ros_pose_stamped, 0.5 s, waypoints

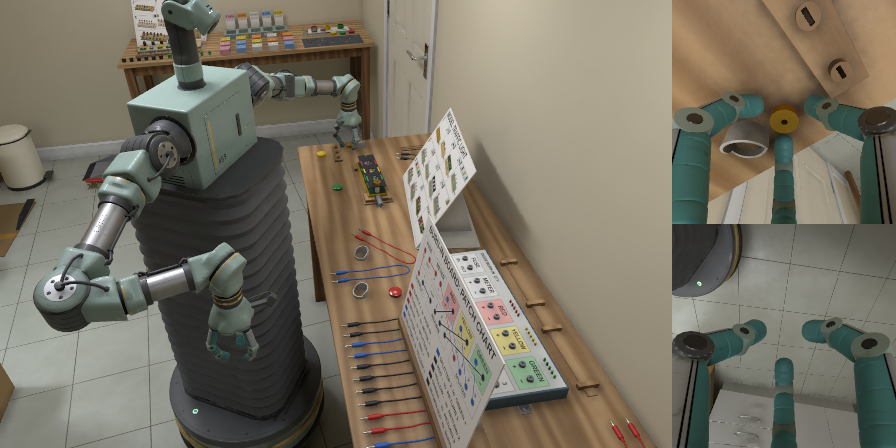R 302 -383 108, -2 -2 -100, 29 -96 1, 35, tips 0 -25 147, 22 13 147, -22 13 147. L 126 769 15, 0 1 -100, -94 -35 -1, 39, tips 0 28 147, 24 -14 147, -24 -14 147. Base. Camera 838 -1031 1016, -33 74 -58, 93 37 -4
right_pose: {position: {x: 0.3023, y: -0.3833, z: 0.1076}, orientation: {x: 0.989, y: 0.145, z: -0.010, w: 0.009}}
right_gripper: {position: 0.0353}
right_thumb: {thumb_x: 0.0000, thumb_y: -0.0254, thumb_z: 0.1470}
right_index: {index_x: 0.0218, index_y: 0.0134, index_z: 0.1468}
right_middle: {middle_x: -0.0223, middle_y: 0.0131, middle_z: 0.1469}
left_pose: {position: {x: 0.1265, y: 0.7694, z: 0.0149}, orientation: {x: -0.820, y: 0.572, z: 0.001, w: 0.004}}
left_gripper: {position: 0.0395}
left_thumb: {thumb_x: 0.0000, thumb_y: 0.0278, thumb_z: 0.1466}
left_index: {index_x: 0.0241, index_y: -0.0141, index_z: 0.1466}
left_middle: {middle_x: -0.0238, middle_y: -0.0138, middle_z: 0.1466}
base: {forward: 0.0000, left: 0.0000, turn_left: 0.000}

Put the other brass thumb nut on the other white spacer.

right_pose: {position: {x: 0.3023, y: -0.3830, z: 0.1077}, orientation: {x: 0.989, y: 0.146, z: -0.010, w: 0.009}}
right_gripper: {position: 0.0351}
right_index: {index_x: 0.0220, index_y: 0.0133, index_z: 0.1470}
right_middle: {middle_x: -0.0223, middle_y: 0.0132, middle_z: 0.1470}
left_pose: {position: {x: 0.1260, y: 0.7695, z: 0.0140}, orientation: {x: -0.820, y: 0.572, z: 0.001, w: 0.003}}
left_gripper: {position: 0.0238}
left_thumb: {thumb_x: 0.0000, thumb_y: 0.0189, thumb_z: 0.1465}
left_index: {index_x: 0.0176, index_y: -0.0100, index_z: 0.1466}
left_middle: {middle_x: -0.0164, middle_y: -0.0095, middle_z: 0.1467}
